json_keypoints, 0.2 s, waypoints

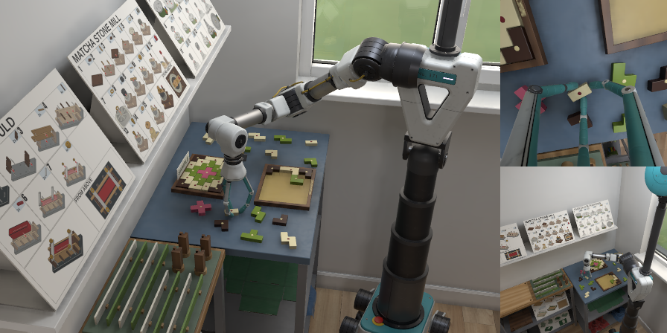R 300 -550 893, 0 0 -100, 45 89 0, 27, tips 0 -20 199, 17 10 200, -18 10 199. Base. Camera 1787 285 2198, -74 -39 -55, -46 89 0
{"arm": {"points": [299.8, -551.0, 1013.5, 289.4, -571.6, 893.4, 310.5, -529.3, 893.6], "thumb": [0.0, -19.7, 199.5], "index": [17.2, 9.6, 199.8], "middle": [-18.0, 10.4, 199.4]}, "base": [0.0, 0.0, 0.000]}

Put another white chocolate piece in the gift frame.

{"arm": {"points": [299.8, -551.0, 1013.5, 293.2, -563.9, 893.4, 306.6, -537.0, 893.6], "thumb": [0.0, -16.8, 198.5], "index": [12.2, 6.6, 197.8], "middle": [-13.0, 7.4, 198.4]}, "base": [0.0, -0.1, 0.000]}
